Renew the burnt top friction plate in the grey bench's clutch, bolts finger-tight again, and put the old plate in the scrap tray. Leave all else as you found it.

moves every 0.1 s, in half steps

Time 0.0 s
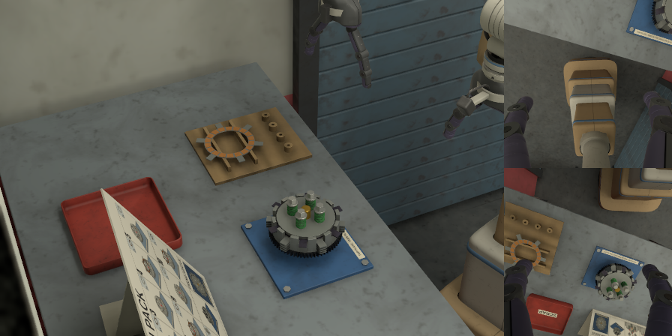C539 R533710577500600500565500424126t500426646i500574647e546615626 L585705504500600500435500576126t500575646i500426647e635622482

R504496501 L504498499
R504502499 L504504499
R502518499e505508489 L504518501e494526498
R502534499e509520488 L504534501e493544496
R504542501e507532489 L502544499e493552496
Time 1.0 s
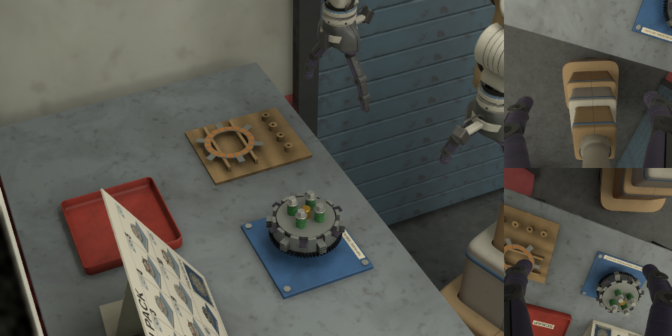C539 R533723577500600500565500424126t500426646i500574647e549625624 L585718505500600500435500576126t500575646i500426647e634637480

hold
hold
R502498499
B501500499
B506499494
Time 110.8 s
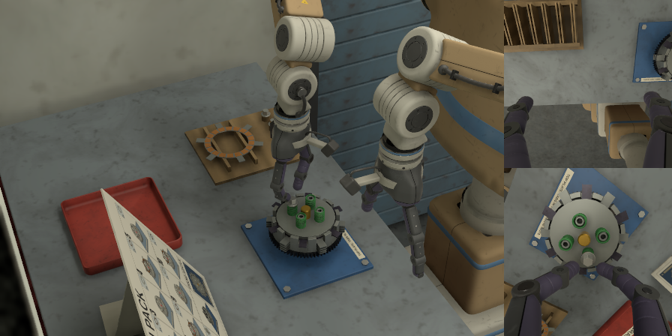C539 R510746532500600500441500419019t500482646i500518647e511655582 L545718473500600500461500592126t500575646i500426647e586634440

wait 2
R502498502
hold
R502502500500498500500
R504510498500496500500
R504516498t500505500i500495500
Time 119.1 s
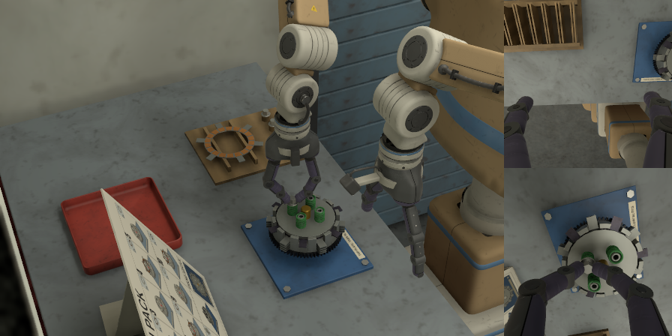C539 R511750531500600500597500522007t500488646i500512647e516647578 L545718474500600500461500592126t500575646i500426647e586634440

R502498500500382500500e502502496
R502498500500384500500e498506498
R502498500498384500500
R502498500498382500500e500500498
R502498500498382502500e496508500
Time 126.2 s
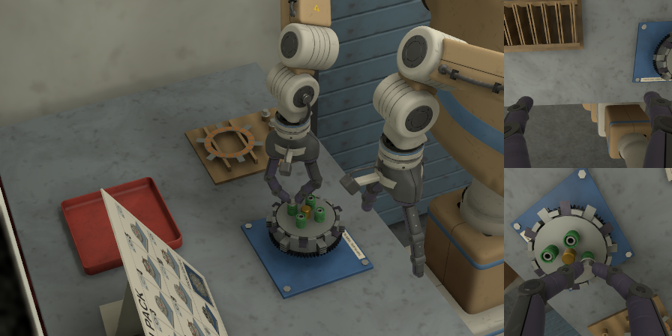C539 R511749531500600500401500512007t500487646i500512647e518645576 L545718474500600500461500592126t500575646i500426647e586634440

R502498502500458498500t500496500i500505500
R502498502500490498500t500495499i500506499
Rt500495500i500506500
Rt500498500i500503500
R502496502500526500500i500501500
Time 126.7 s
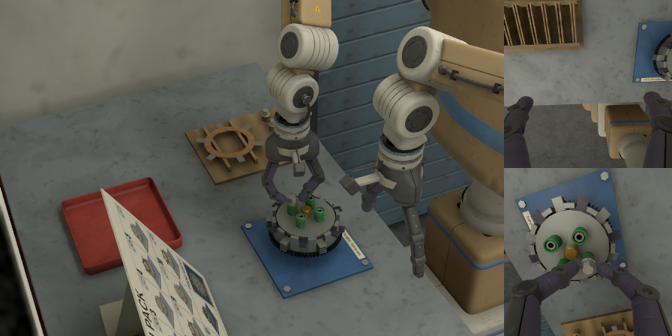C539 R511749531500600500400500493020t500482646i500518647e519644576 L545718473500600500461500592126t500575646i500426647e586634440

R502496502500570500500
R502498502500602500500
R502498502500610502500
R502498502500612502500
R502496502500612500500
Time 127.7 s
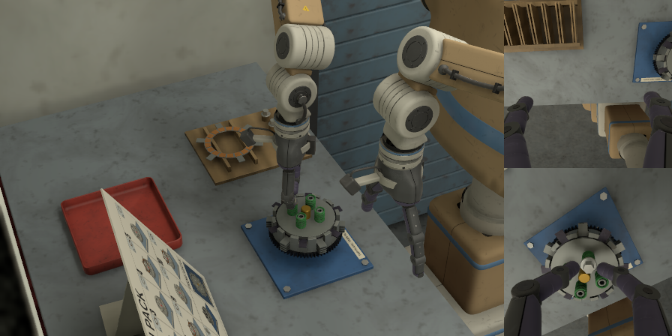C539 R511749531500600500530500595019t500482646i500518647e512655581 L545718473500600500461500592126t500575646i500426647e586634440

R502498502500610500500
R500498502502612500500e496516498
R502498502502612500500e502500496
R504498502500608502500
R504498502500610500500e500504498
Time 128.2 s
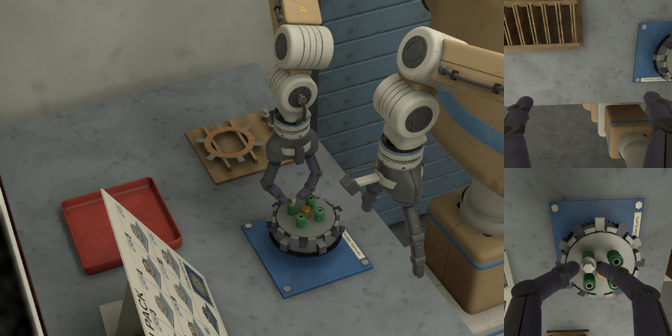C539 R511749531500600500598500522019t500482646i500518647e510659581 L545718473500600500461500592126t500575646i500426647e586634440

R502498502500614500500e502500496
R500496502500612500500e502500496
R502496502500610500500e500504498
R502498502500610500500e502500496
R502498502500612500500e502500496
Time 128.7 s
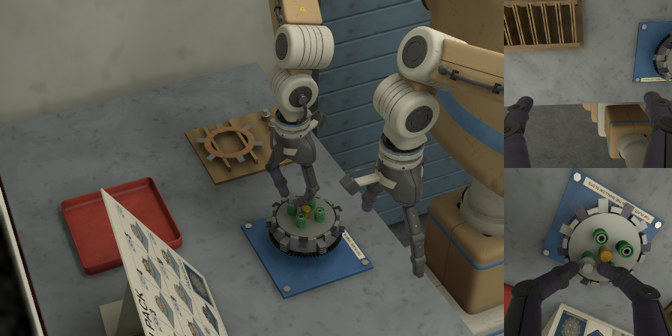C539 R511749531500600500566500425019t500482646i500518647e510658581 L545718474500600500461500592126t500575646i500426647e586634440

R502498502500612500500e502500496
R502498502500612500500e502500496
R502496502500612500500e500502498
R502498502500606500500t500505500i500495500e500504498
R502500502500588500500e500504498
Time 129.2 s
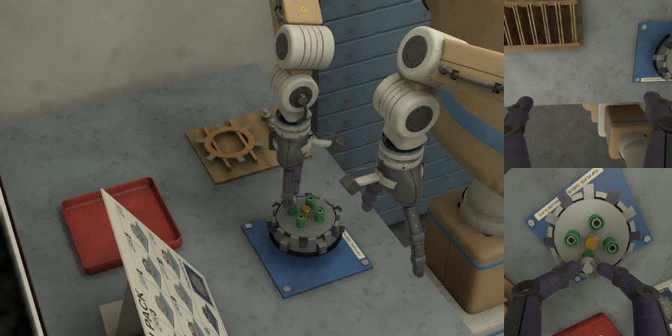C539 R511749531500600500468500405018t500483646i500518647e511658581 L545718474500600500461500592126t500575646i500426647e586634440

R502498502500562500500t500505500i500495500
R502498502500530500500t500505500i500495500
Rt500501500i500495500
Rt500501500i500499500
Rt500507497i500490496
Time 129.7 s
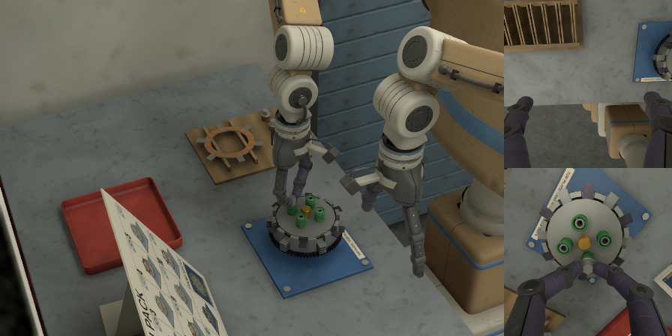C539 R511749531500600500443500418009t500487647i500513647e510659581 L545718474500600500461500592126t500575646i500426647e586634440

R502498502500472500500t500514494i500482491e504492496
R502498502500426500500t500517492i500477488
R502498502498392500500
R502498502498384500500t500517492i500476488e512474493
R500496502500384500500
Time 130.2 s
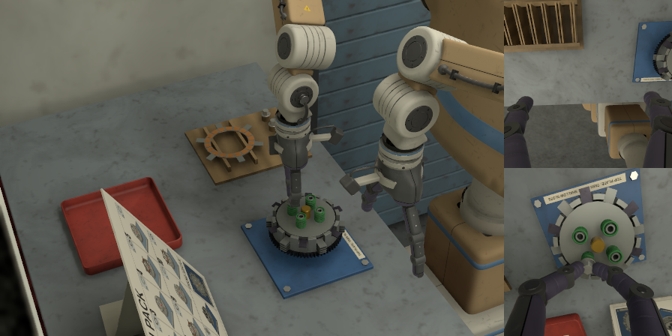C539 R511749531500600500522500402007t500488646i500512647e512654580 L545718474500600500461500592126t500575646i500426647e586634440

R502496500500384500500
R502498500500384500500
R502498500500382500500
R502496500500382502500e517476487
R502496500498384502500
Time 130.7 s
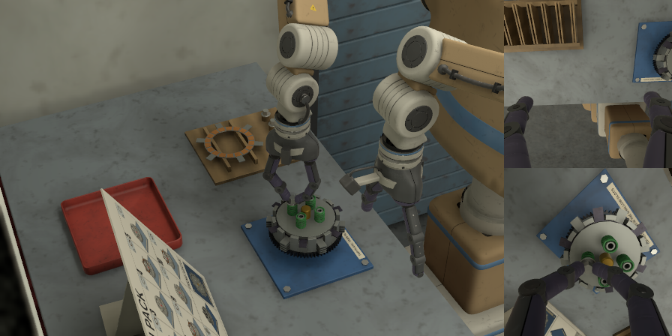C539 R511749532500600500594500466007t500488646i500512647e516648578 L545718474500600500461500592126t500575646i500426647e586634440

R502496500500384500500e508492494
R502498500500384500500e500504496
R502498500500382500500e500502498
R502496500498382502500e500502498
R502498500498380502500e500502498
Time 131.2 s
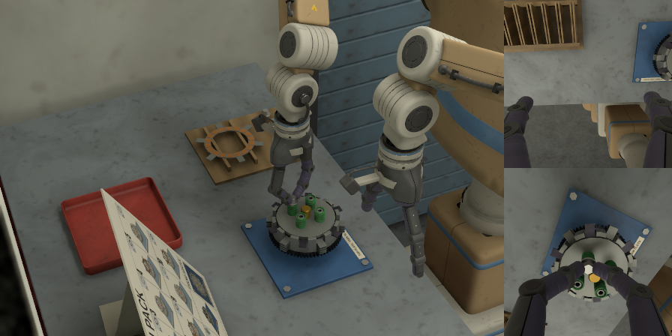C539 R511749531500600500563500578007t500489646i500512647e517647578 L545718474500600500461500592126t500575646i500426647e586634440

R502498500498384500500e500502498
R502498500500384500500e498504500
R502498502498384500500
R502498502498382500500e500500500
R502498502498382500500e496508500
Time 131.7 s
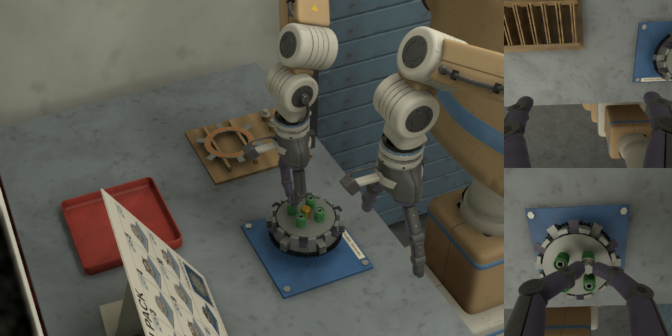C539 R511749531500600500458500591007t500489646i500512647e517646577 L545718473500600500461500592126t500575646i500426647e586634440

R502498502498380500500e498504500
R502498502498384500500e500502498
R502498502500384500500t500508497i500487495
R502498502500384500500t500501500i500500501
R502498502498410500500t500498500i500502500
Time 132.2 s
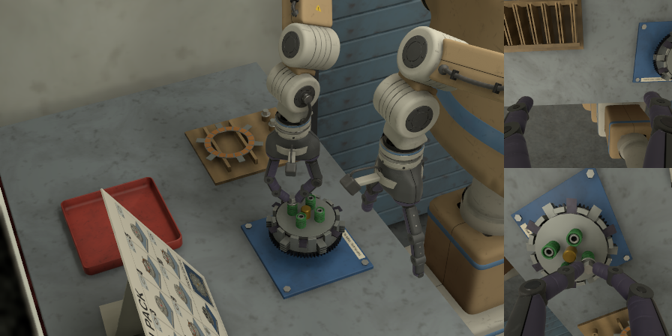C539 R511749531500600501400499504008t500488646i500513647e519645576 L545718473500600500461500592126t500575646i500426647e586634440

R502498502498460498500t500496500i500505500
Rt500494499i500506499
R500498502500500500500
Rt500497500i500502500
R502496502500528500500
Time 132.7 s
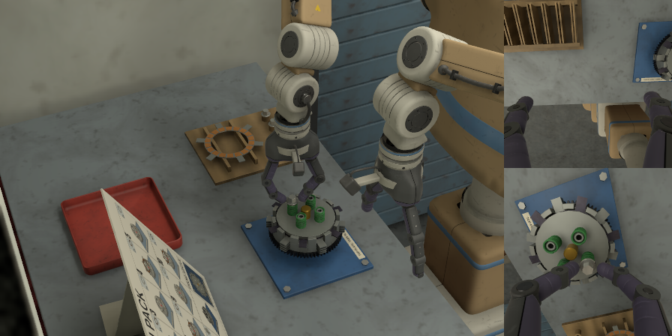C539 R511749531500600500400500494020t500482646i500518646e519644576 L545718473500600500461500592126t500575646i500426647e586634440

R502496502500574500500
R502498502500606500500
R502498502500616500500
R500496502500618500500
R502496502502618500500
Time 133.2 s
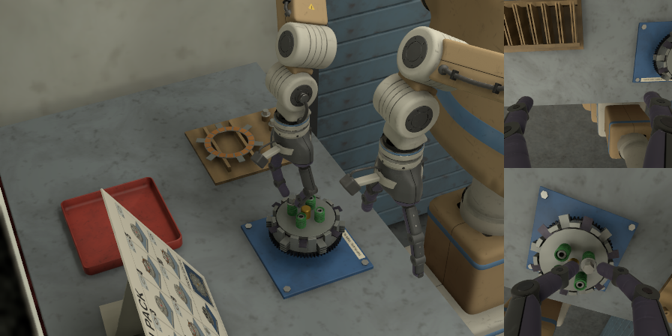C539 R510749531501600500445501584020t500481646i500518647e515649579 L545718474500600500461500592126t500575646i500426647e586634440

R502498504502616500500
R502498502500616500500
R502498502500616502500
R502498502502616500500
R502498502502618500500e494518500
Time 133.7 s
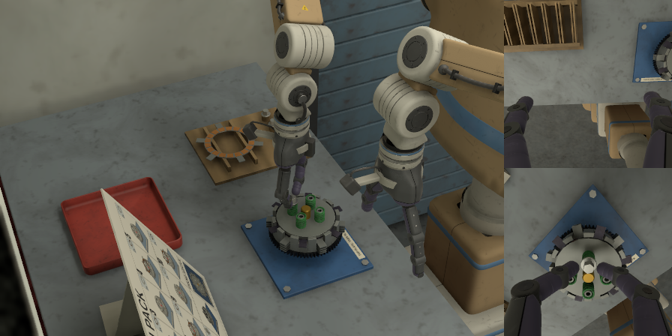C539 R511749531500600500541500591020t500481646i500518647e511656581 L545718474500600500461500592126t500575646i500426647e586634440

R502498502500618500500
R502498502500618500500
R502498502502616500500e500506496
R502498502502618500500e504496494
R504496502500616500500e502500496
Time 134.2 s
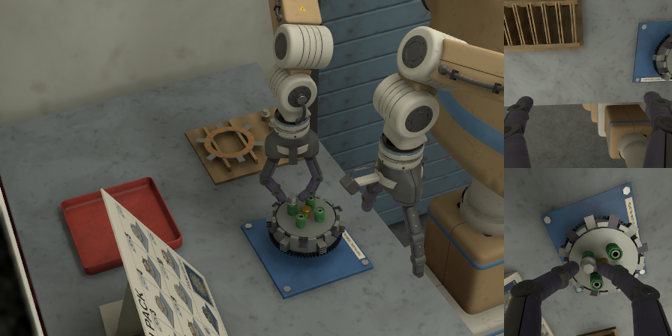C539 R511749531500600500600500492020t500481646i500518647e510658581 L545718473500600500461500592126t500575646i500426647e586634440

R504498502500618500500e500504498
R502498502500620500500e502502496
R500498502500618500500e502500496
R502496502500618500500e500502498
R502498502500618500500e502500496
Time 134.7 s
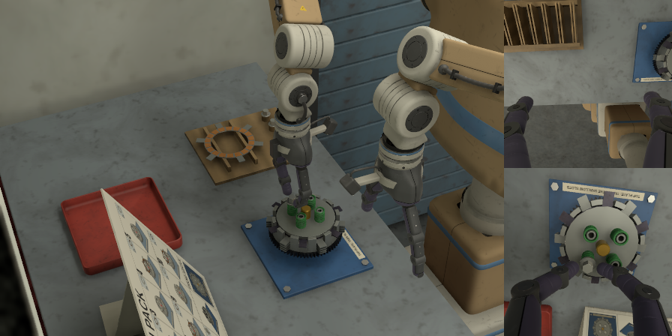C539 R511749531500600500536500407020t500481646i500518647e510658581 L545718474500600500461500592126t500575646i500426647e586634440

R502498502500616500500
R502498502500618500500t500505500i500495500e502504494
R502500502500616500500e504496494
R502498502500588500500t500505500i500494500
R502498502500542500500t500505500i500494500
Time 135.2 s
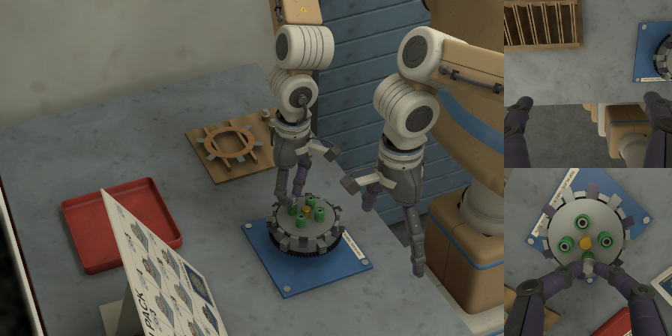C539 R511749531500600500445500416010t500486646i500513647e511658581 L545718473500600500461500592126t500575646i500426647e586634440

Rt500505500i500494500
Rt500503499i500496498
Rt500509496i500487494
R502498502500472500500t500515492i500479488
R502498502500426500500t500517492i500476488
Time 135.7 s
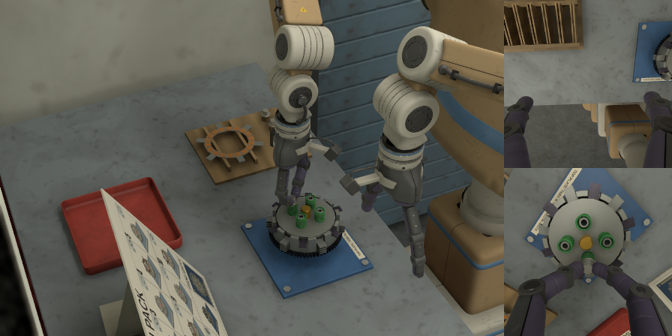C539 R511749531500600500458500409007t500488646i500511646e511658581 L545718473500600500461500592126t500575646i500426647e586634440

R502498502500394500500t500517492i500476488e510478494
R502496502500384500500
R502496502500384500500
R500496502500384500500e512478491
R500496500500384500500
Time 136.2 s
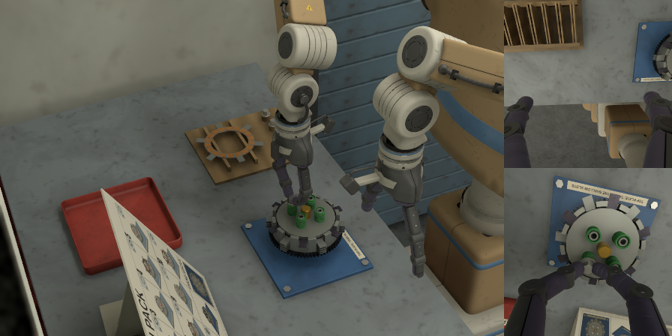C539 R511749531500600500562500422007t500488646i500512647e513652580 L545718474500600500461500592126t500575646i500426647e586634440

R502496500500382500500
R502496500498382500500e516478489
R502496500498380500500
R502496500500382502500e510490492
R502496500500384502500
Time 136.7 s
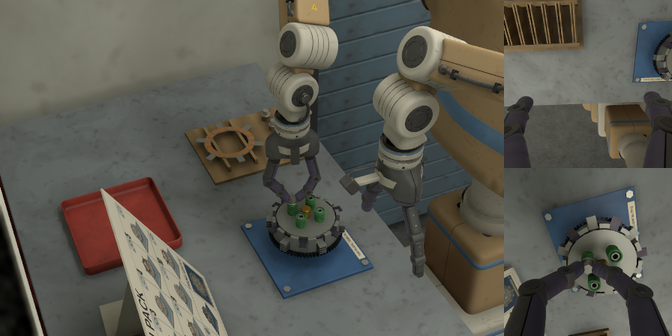C539 R511749532500600500597500522007t500488646i500512647e516647578 L545718474500600500461500592126t500575646i500426647e586634440

R502496500498380500500e502500496
R502496500498384500500e494508502
R502496500498384500500
R502496500498384502500e502500496
R502496500498382502500e496506500
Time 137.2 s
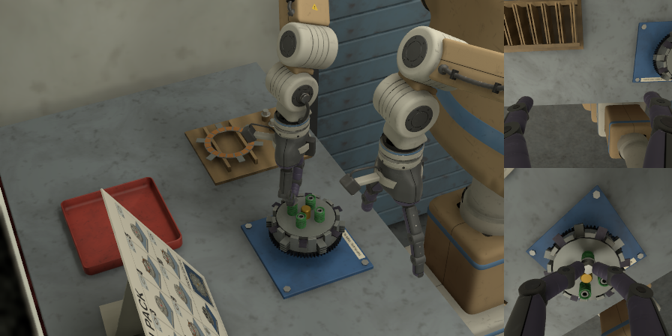C539 R511749531500600500523500597007t500489646i500512647e517646577 L545718474500600500461500592126t500575646i500426647e586634440

R502496500500384500500
R502496502500382500500e502502496
R502496502498384500500e494508504
R502494502498402500500
R502490502498442500500
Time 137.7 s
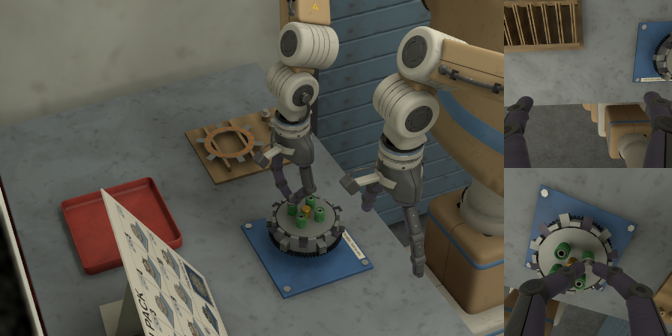C539 R511748531500600500431500572006t500489646i500512647e517646577 L545718474500600500461500592126t500575646i500426647e586634440

R502490502500474500500
hold
hold
hold
R502474504
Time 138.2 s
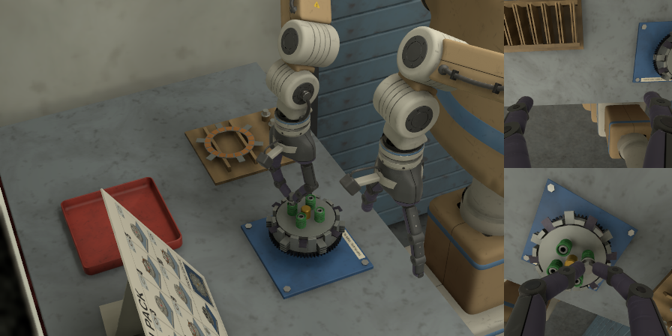C539 R511747531500600501426500567006t500489646i500512647e518645577 L545718473500600500461500592126t500575646i500426647e586634440

R503452516500510500500
R503456556500546500500
R503474598500582500500
R502488620500598500500
R504498624500600498500t500515493i500475487
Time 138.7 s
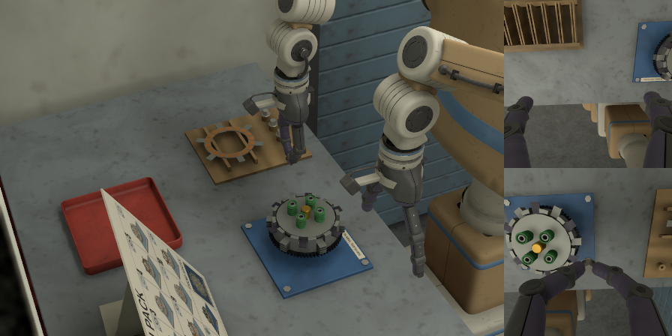C539 R511739553500600499478501598006t500489646i500512647e514639597 L545718474500600500461500592126t500575646i500426647e586634440

R504508622500600498500
R504518620502602498500
R504526618504600500500e491544611
R506532618504598500500e497562614
R505540614502594500500e509566612
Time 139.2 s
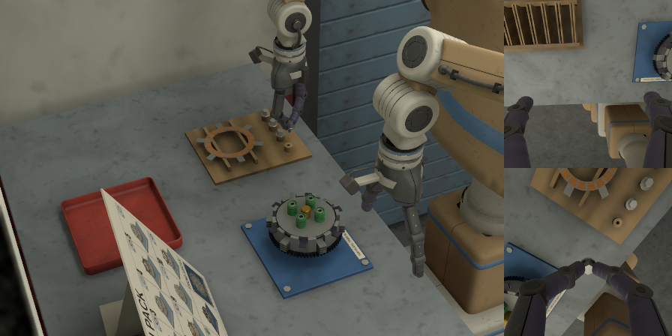C539 R511746585500600499566501575006t500489646i500512647e511649630 L545718474500600500461500592126t500575646i500426647e586634440

R503548604502586500500e519558595
R504560578502564500500e513560563
R504566546502540500500e504562536
R503562520502520500500e495552512
R502550508e492542498
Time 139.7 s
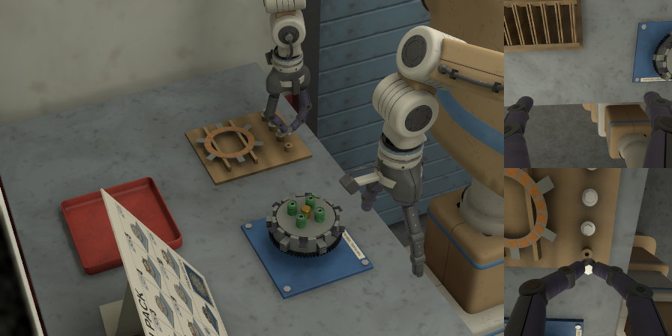C539 R511762600501600499592500539006t500489646i500512647e514666647 L545718474500600500461500592126t500575646i500426647e586634440

R502526502
R502506500500500502500
hold
R504496498
hold
hold
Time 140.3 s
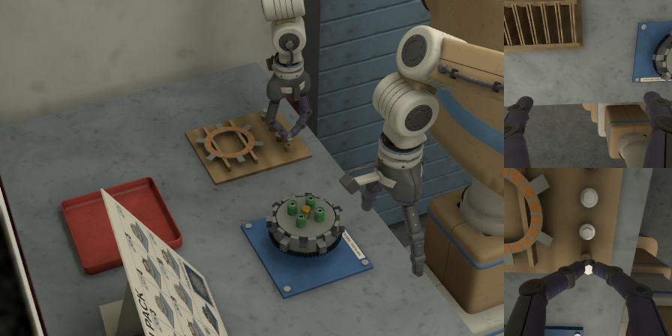C539 R512766601500600500592500539006t500489646i500512647e513669646 L545718474500600500461500592126t500575646i500426647e586634440

R500504496
R500512496e496518496
R502516496e496526498
R504516498
R502508500
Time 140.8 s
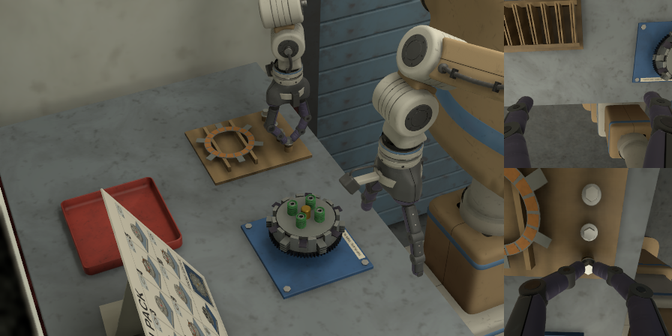C539 R511770600500600500592500539006t500489646i500512647e513673646 L545718474500600500461500592126t500575646i500426647e586634440

hold
hold
hold
hold
R502496496
R504496496
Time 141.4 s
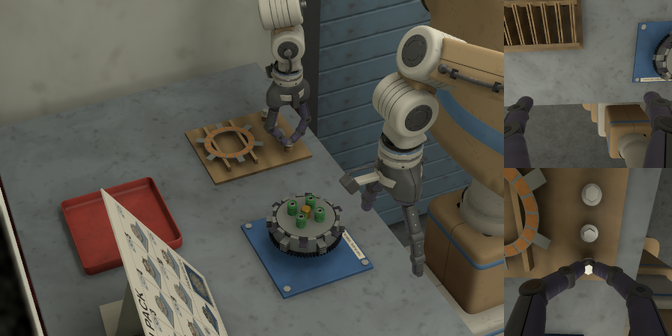C539 R511770600500600500592500539006t500489646i500512647e513673646 L545718474500600500461500592126t500575646i500426647e586634440

hold
hold
R502496498t500511495i500480491
Rt500504498i500493497
R502494498t500499500i500501500
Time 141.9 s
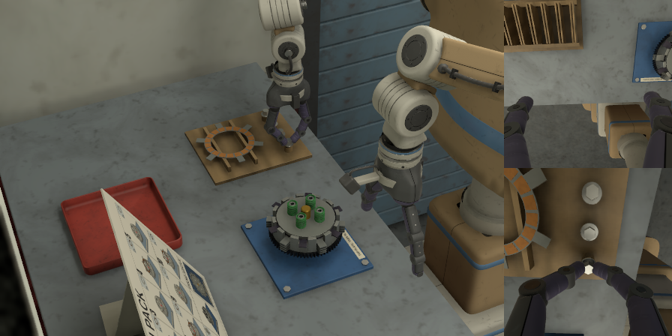C539 R511770600500600500592500539006t500489646i500512647e512673645 L545718474500600500461500592126t500575646i500426647e586634440

R502492498t500497500i500503500
R502474498t500495500i500505500
R504450494t500498500i500501500
R507428474t500494500i500506500
R508418448
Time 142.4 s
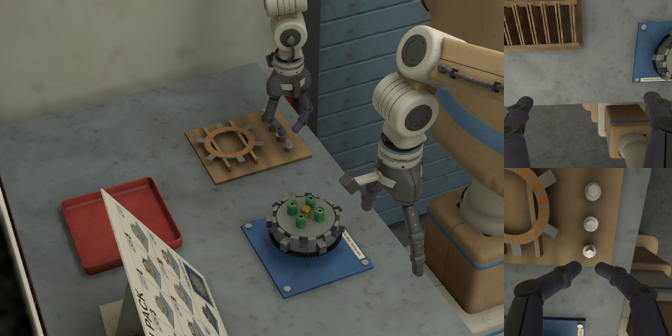C539 R512760597500600499592501539016t500484646i500516647e513667645 L545718474500600500461500592126t500575646i500426647e586634440

R508430420
R509450397i500502500e467452397
R511464389e476446383
R511468389e489456386
R511472389e497474388
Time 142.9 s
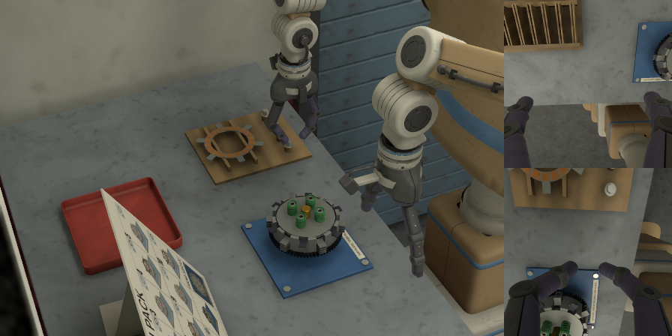C539 R513747570500600500592500539024t500480646i500520647e507654618 L545718474500600500461500592126t500575646i500426647e586634440

R513476387
R513486387
R511494385
R511498387
R511502399
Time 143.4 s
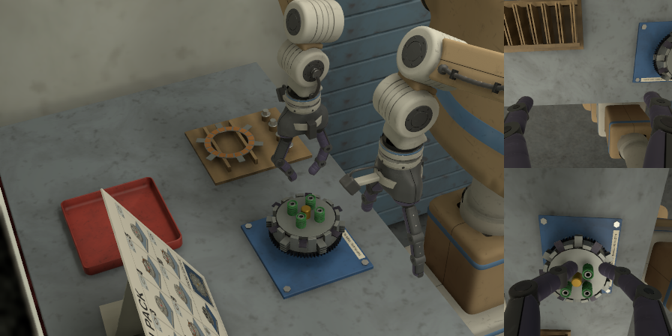C539 R516744539500600501592499539024t500480646i500520647e510653588 L545718474500600500461500592126t500575646i500426647e586634440

R507512432
R504520464
R501514488
hold
hold
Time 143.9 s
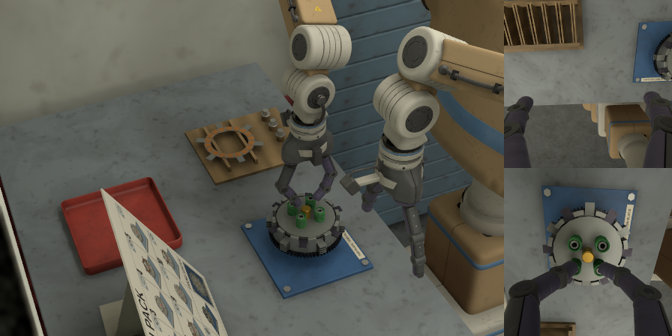C539 R517747528500600500592500539024t500480646i500520647e513656578 L545718473500600500461500592126t500575646i500426647e586634440

hold
hold
hold
R500498504
R500498506
hold
